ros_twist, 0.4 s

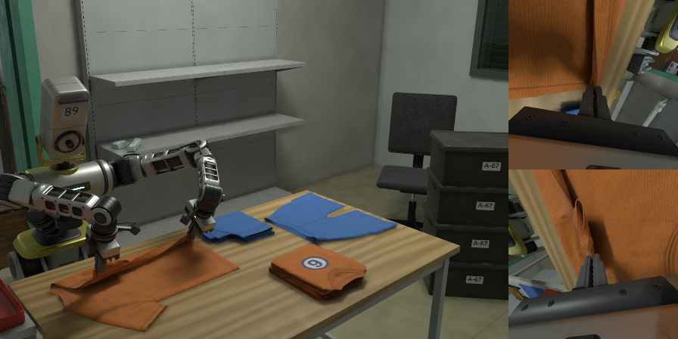R 486 -88 74, -38 0 -93, 93 0 -38, 4. L 406 271 41, -55 -1 -83, -83 0 55, 4. Base. Camera 1765 -606 778, -73 62 -30, 65 76 0

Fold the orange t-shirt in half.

right_twist: {linear: {x: 0.041, y: 0.001, z: -0.090}, angular: {x: 0.01, y: 0.10, z: 0.00}}
right_gripper: {position: 0.005}
left_twist: {linear: {x: 0.015, y: 0.001, z: -0.027}, angular: {x: -0.01, y: 0.22, z: 0.00}}
left_gripper: {position: 0.005}
cmd_vel: {linear: {x: 0.000, y: 0.000}, angular: {z: 0.000}}
